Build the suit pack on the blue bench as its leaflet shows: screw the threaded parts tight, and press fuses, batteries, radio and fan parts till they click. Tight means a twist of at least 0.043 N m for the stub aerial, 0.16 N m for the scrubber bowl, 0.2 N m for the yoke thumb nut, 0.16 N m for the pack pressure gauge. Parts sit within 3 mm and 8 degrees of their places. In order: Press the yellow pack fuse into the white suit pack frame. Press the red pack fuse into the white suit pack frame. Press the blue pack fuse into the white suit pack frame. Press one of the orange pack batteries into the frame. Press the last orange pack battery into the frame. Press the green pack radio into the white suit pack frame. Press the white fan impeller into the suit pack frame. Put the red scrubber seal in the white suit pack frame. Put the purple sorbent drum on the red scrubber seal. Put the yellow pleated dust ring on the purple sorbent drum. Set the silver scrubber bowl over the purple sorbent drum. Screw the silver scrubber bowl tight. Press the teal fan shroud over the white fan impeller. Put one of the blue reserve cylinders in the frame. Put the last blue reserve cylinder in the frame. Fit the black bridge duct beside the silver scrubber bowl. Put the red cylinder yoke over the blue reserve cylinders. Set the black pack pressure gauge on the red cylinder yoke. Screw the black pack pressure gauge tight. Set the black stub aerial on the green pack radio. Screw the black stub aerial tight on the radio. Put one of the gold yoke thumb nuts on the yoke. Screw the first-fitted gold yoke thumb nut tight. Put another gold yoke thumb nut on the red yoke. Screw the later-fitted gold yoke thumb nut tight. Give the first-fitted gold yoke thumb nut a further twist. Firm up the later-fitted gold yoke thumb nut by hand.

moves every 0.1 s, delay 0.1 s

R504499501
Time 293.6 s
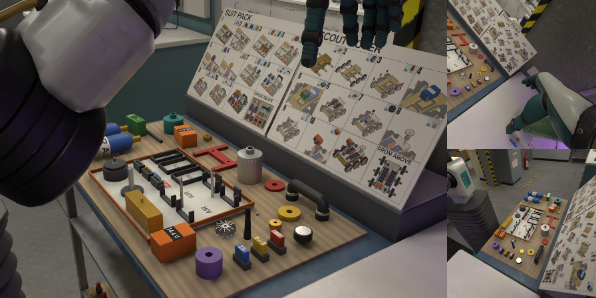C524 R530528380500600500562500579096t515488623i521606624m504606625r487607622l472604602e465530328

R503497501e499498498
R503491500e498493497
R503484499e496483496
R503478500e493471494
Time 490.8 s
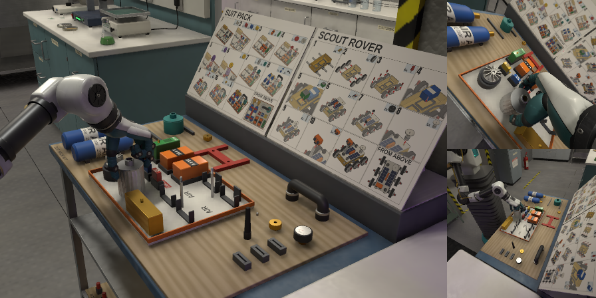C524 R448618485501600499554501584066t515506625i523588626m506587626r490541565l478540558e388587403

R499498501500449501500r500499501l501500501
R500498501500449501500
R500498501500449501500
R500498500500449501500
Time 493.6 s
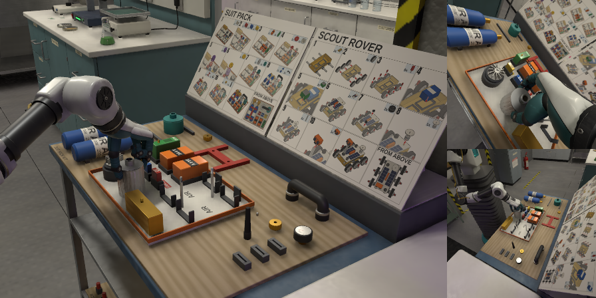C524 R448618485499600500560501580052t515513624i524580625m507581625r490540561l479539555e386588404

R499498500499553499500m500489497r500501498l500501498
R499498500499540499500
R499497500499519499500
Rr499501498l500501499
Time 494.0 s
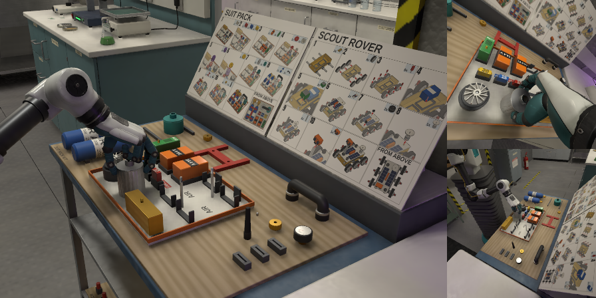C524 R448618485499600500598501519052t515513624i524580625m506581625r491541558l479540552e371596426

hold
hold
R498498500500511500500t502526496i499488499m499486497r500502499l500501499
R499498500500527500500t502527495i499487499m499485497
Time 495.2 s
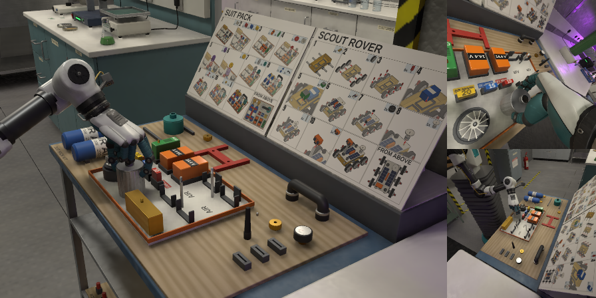C524 R448618485500600500592500460051t512513624i525579626m507580626r490543556l478542551e370593442

Rt507530493
hold
R498497499499504500500t508530493
R498498499499518500500
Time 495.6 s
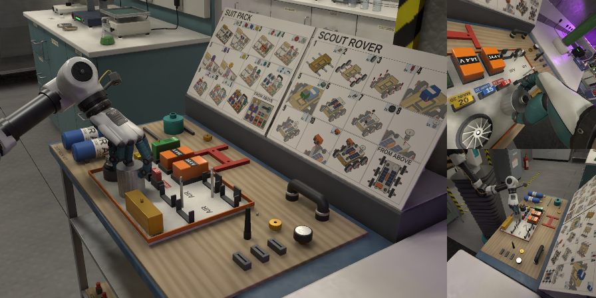C524 R448618485500600501590500457051t512513624i525579626m507580626r490543556l478542551e370593443

R498498499500531500500
R498497500500524500500
R498497499t513530494
Rt517530494m498482495
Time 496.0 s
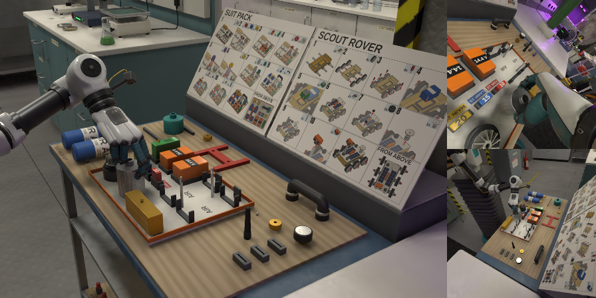C524 R448618485500600500574500433051t507514623i526579626m507580626r490543556l478542551e373591449

hold
Rt514523497i497489498m498487497
Rt504508500i499496500m500496500
Rt499499500i500501500m501501500
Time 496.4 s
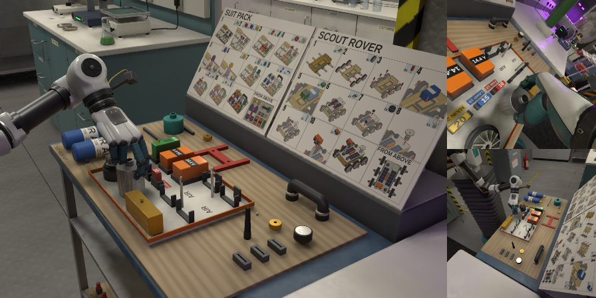C524 R448618485500600500574500432052t508513624i526579626m507580626r490543556l478542551e373591449

Rt499497500i500503500m501504500
R498498500500502500500t499496500i500505500m500505500
Rt504491500i499509500m499509500r500498504l500498504
Rt506494500i498506499m499505499r500499504l500499503
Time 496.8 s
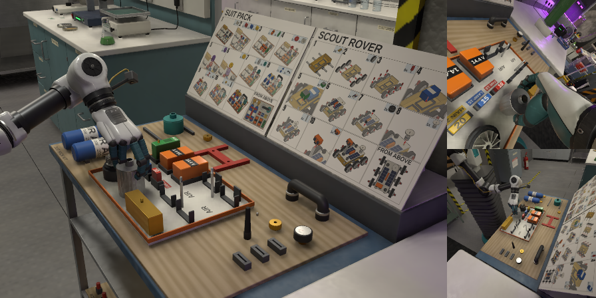C524 R448618485500600500572500431063t508508624i526585626m507586626r490542557l478541551e373591449

Rt506498500m499502499r500498507l501498506
R499498500i499500500l500500503
R499493500t502502500m500499500r500500504l500500503
R499487500r500500502l500500502
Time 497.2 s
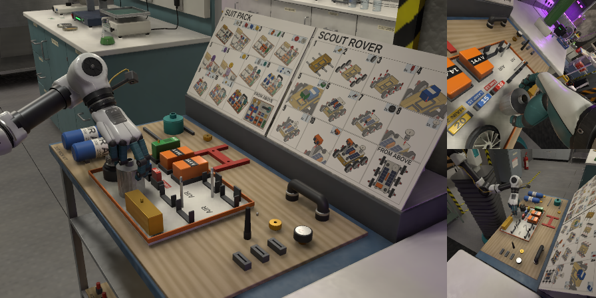C524 R448618485500600500572500431068t514505624i524588625m506588625r490540563l478540556e373591449

R499476501r500500502
R500469502500498500500
R506477510500490500500r500500501l501500501
R512491518500481500500
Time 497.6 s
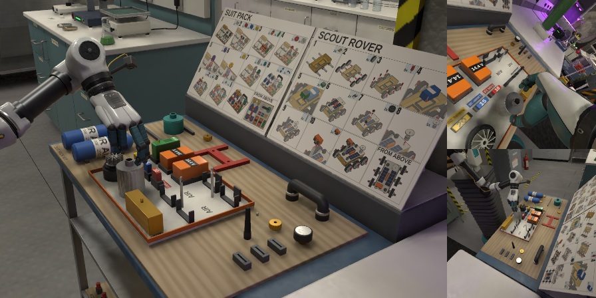C524 R449608486500600500576500435066t514506624i524588626m507587625r490541565l478540558e375589452

R514498522500477500500l500499501
R515498523500476500500l500499501
R515499523500476500500
R513499520500478499500
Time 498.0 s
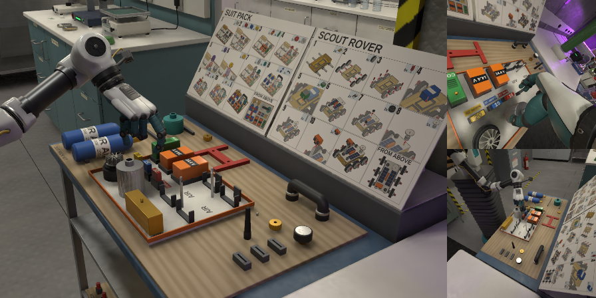C524 R455608495499600499592500461066t514506624i524588626m507587625r490541566l478539560e377588453

R508498513501487499500
hold
R499498500500499500500
hold
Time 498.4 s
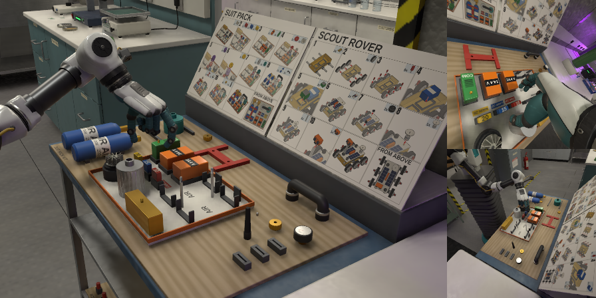C524 R458608500500600499597500477066t514506624i524588626m507587625r490541566l479539560e379587454

hold
B500501500
B504506500
B512516500
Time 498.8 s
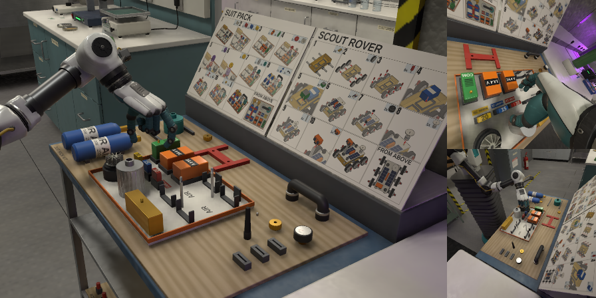C524 R458608500499600500597500477066t514506624i524588626m507587625r490541566l479539560e379587455

B520527500
B527537500
B532545500
B535549500
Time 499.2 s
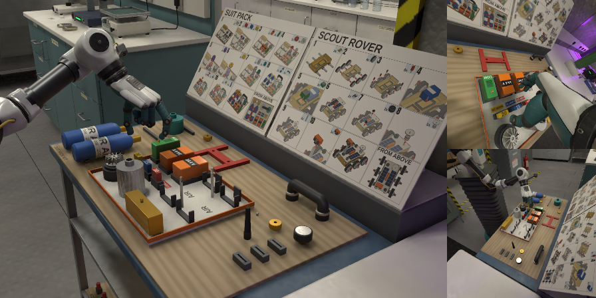C524 R452607518500600500597500477066t514506624i524588626m507587625r490541566l479539560e373587473

B537550500
B536549500
B532544500
B526536501
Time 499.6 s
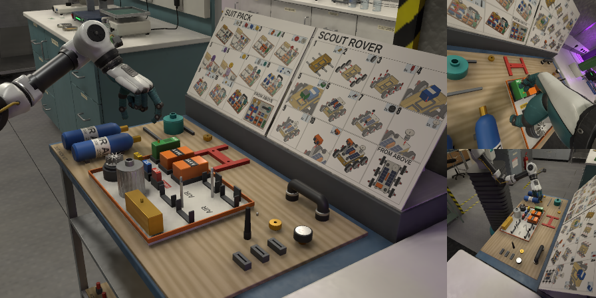C524 R446608540500600499597500477066t514506624i524588626m507587625r490541566l479539560e368587491

B520527501
R499498496501500500500 B512517500
hold
hold
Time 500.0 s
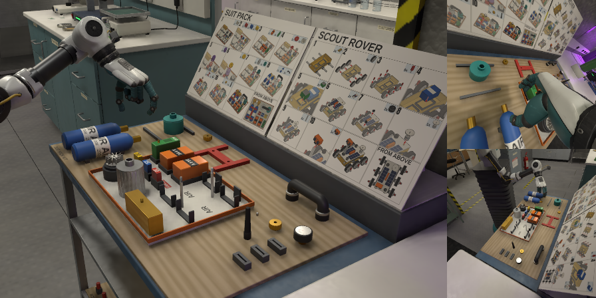C524 R441608552500600499597500477066t514506624i524588626m507587625r490541566l479539560e363587505

hold
hold
hold
hold
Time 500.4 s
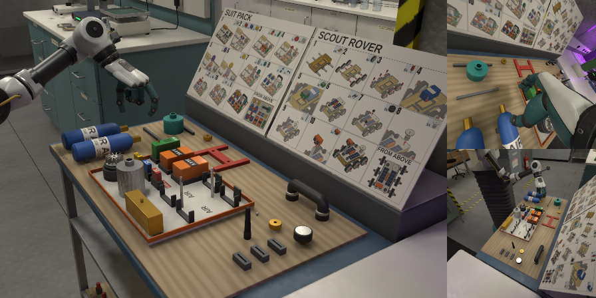C524 R442608550499600500597501477066t514506624i524588626m507587625r490541566l479539560e363587505

hold
hold
hold
hold
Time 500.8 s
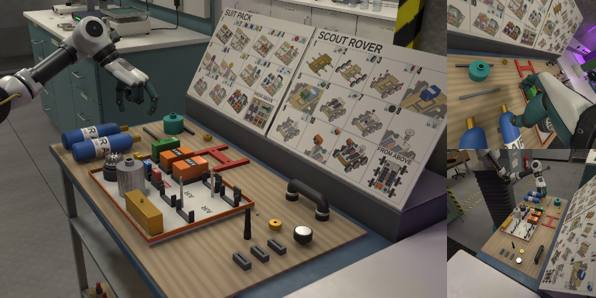C524 R442608552499600500597500477066t514506624i524588626m507587625r490541566l479539560e363587506

R507500512500488500500t501498500i500502500m500502500
R516502525500475500500
R520502529500470500500
R520502529501470499500
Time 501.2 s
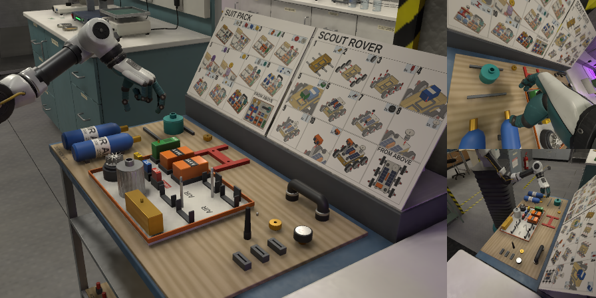C524 R446609558499600499600501500069t515505624i524589626m507589625r490541566l479539560e365586506

R520502529501470499500
R520502529501470499500
R520502529501470499500
R519503528501470499500
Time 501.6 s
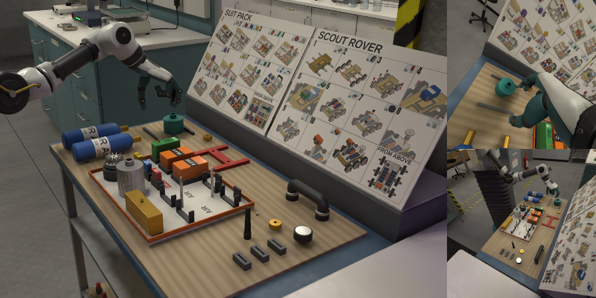C524 R455611570499600500591501542070t515504624i524590626m507589625r490541566l479539560e374581508

R518506526501472500500
R515510522501475500500
R508508513501485499500
R502503504
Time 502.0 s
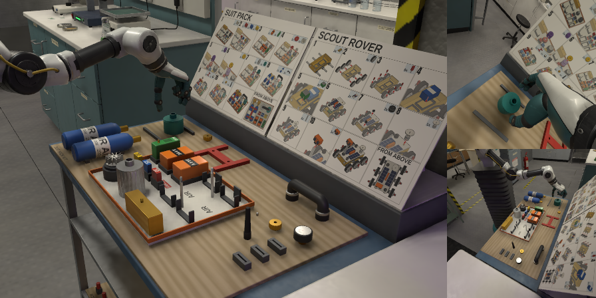C524 R463615581499600500568501573070t515504624i524590626m507589625r490541566l479539560e384572513

R499500500
R498499499
hold
hold
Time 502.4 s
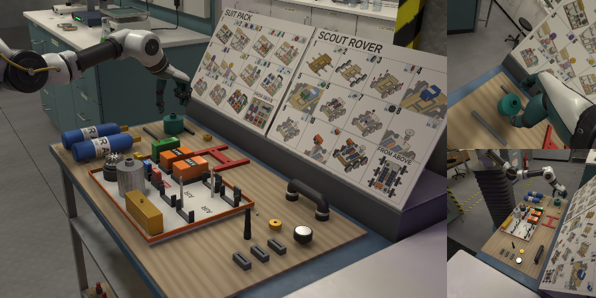C524 R463616581500600500567500574070t515504624i524590626m507589625r490541566l479539560e384571514

hold
R498506499500499500500
R497514498
R497519498
R498518500
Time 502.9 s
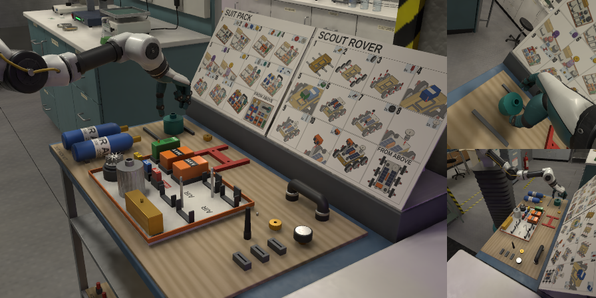C524 R463619581500600500567500575070t515504624i524590626m507589625r490541566l479539560e384571513

R498515500
R499509500
R499503500
hold
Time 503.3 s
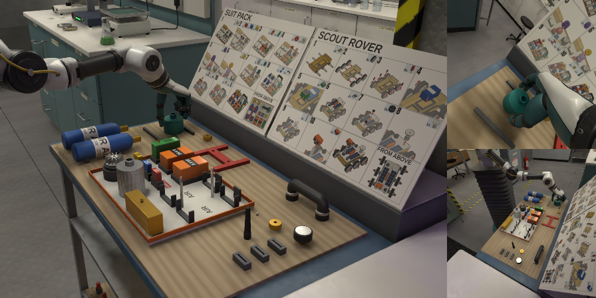C524 R463627581500600500567500575070t515504624i524590626m507589625r490541566l479539560e384571514

R498498499
hold
hold
Rt500507500i500496500m500495500
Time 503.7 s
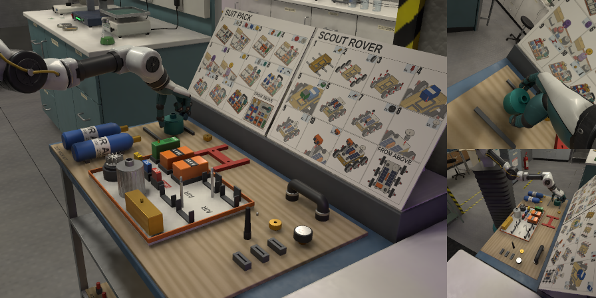C524 R463627581500600500567500575070t515504624i524590626m507589625r490541566l479539560e384571514

hold
Rt500507500i500496500m500495500
Rt500505500i500496500m500495500
Rt500505500i500496500m500495500
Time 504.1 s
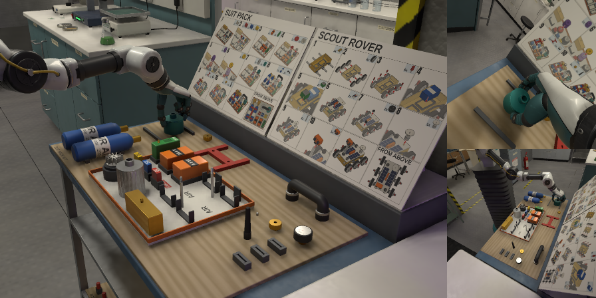C524 R463627581500600500567500575058t515511624i524585626m507584625r490541566l479539560e384571514

Rt499500500i500495500m500499500
Ri500495500m500501500
Rt500507500i499498500m500497500
Rt502522497i499492499m499490498r500500498l500501498
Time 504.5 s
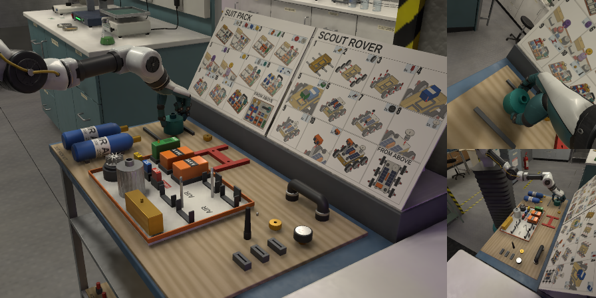C524 R463627581500600500567500575056t515511624i524581626m507582625r490541566l479539560e384571514

Rt503535492i498486498m499484496r500500497l501500497
Rt503536491i499482497m499482495l501501497
R498495500t503536490i499480497m500481495r500500497l501501497
R499490500r500500497
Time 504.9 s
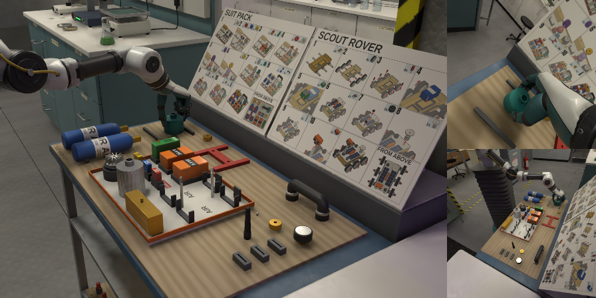C524 R463626581500600500567500575051t515515624i524581625m506581625r490541562l479540556e384571514

R499481500i498481497l500500498
R499476500r500500497l500500498
R498483500
R498493499r500501497l500501498
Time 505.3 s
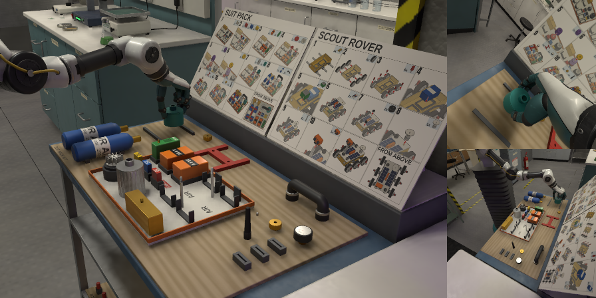C524 R463619581500600500567500575051t515515624i524581625m506581625r490541559l479540554e384571513

hold
hold
R498477497500495500500r499501499l500501498
R496458492500489500500
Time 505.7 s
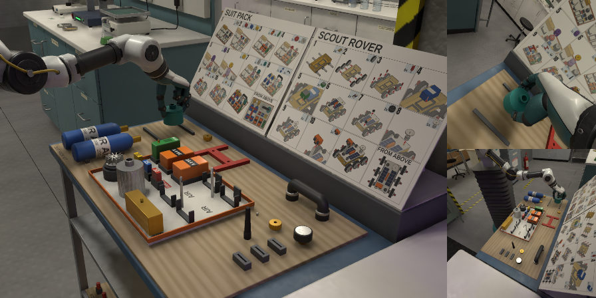C524 R462619581500600500566500575051t515515624i524581625m506581625r490541557l479541552e384572513

R491461478500480500500
R485479464499473501500r500501499
R483490456500470501500
R482495454500469501500
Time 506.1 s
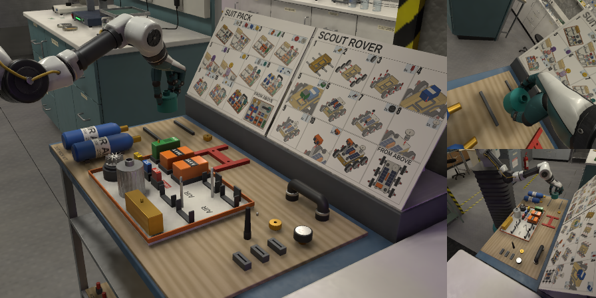C524 R459606570500600500540500592051t515515624i524581625m506581625r490543556l478542551e388574503

R481498453500469501500
R481498454500469501500
R481499454500469501500
R481499454500469501500
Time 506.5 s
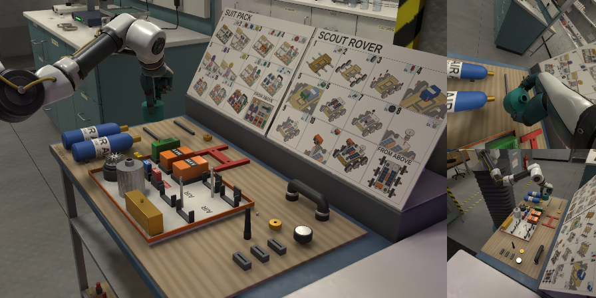C524 R452606550500600500496500600051t515515624i524581625m506581625r490543556l478542550e394575480

R481498454500469501500
R482498454499469501500
R482498453499469501500
R482498454500469501500
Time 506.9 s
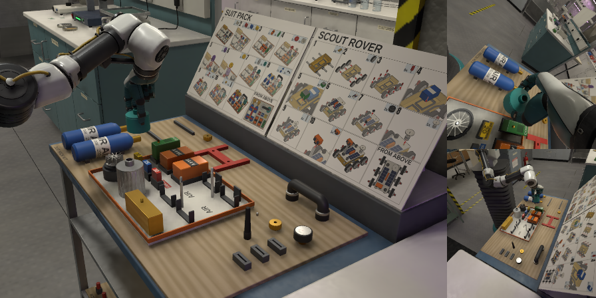C524 R445606531501600499453501588051t515515624i524581625m506581625r490543556l478542550e399568461

R482498454500469501500
R482499455499470501500
R484504460499473501500
R486508467499477501500
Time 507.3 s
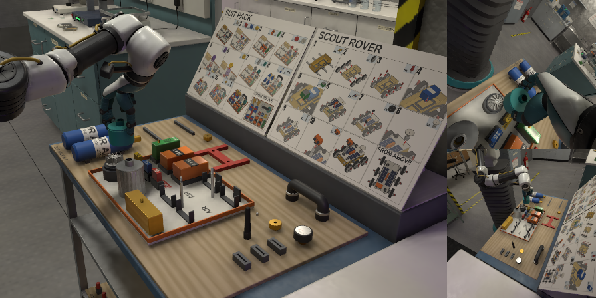C524 R438606511501600499420502560051t515515624i524581625m506581625r490543556l478542550e402559448

R491507481500486501500
R496504493
R499502500
hold
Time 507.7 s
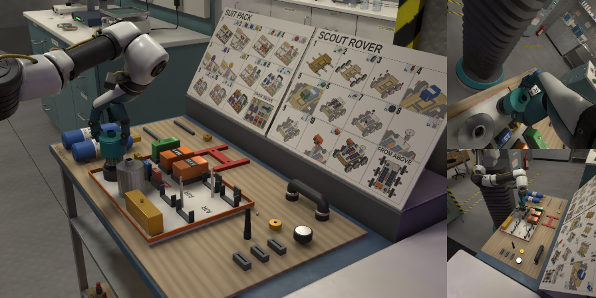C524 R435609504501600499411501545051t515515624i524581625m506581625r490543556l478542550e401557443

hold
R499498500499500500500
hold
hold
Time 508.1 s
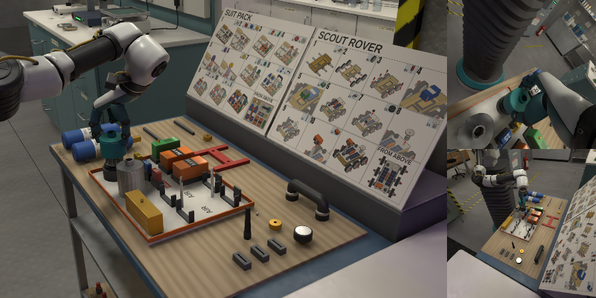C524 R435609505500600499411501545051t515515624i524581625m506581625r490543556l478542550e401558444

R499502500
R499506500
R498510501501500500500
R498513501
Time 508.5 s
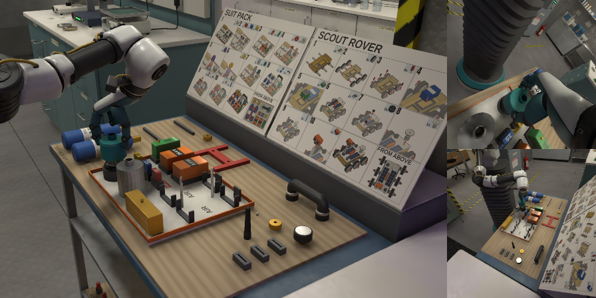C524 R436611505500600499411501545051t515515624i524581625m506581625r490543556l478542550e401559445

R499514500500500500500
R499512500
R499510501
R499508500
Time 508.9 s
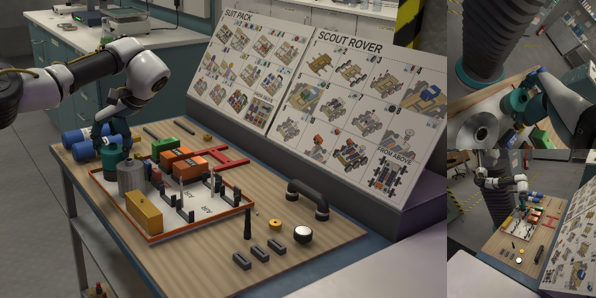C524 R435618505500600499411500545051t515515624i524581625m506581625r490543556l478542550e399563447

R499510500
R499513500
R499513500
hold
